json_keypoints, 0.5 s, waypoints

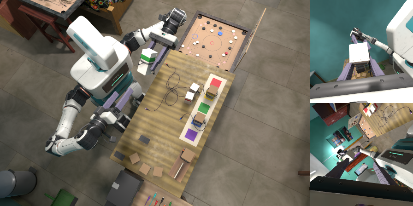R 345 -83 560, -24 92 -33, -65 -40 -65, 96. L 350 87 574, 10 -96 -25, -99 -7 -16, 52. Base. Camera 719 -214 1416, -26 20 -95, 77 64 -7
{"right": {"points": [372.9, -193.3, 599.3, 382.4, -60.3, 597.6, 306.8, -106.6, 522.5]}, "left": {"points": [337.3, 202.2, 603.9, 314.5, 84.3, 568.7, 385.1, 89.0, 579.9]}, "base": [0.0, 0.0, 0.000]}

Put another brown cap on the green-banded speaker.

{"right": {"points": [395.6, -216.6, 511.2, 384.5, -84.3, 499.3, 346.4, -146.6, 409.0]}, "left": {"points": [350.4, 198.1, 552.7, 342.3, 101.2, 475.9, 402.1, 104.3, 490.4]}, "base": [0.0, 0.1, 0.000]}
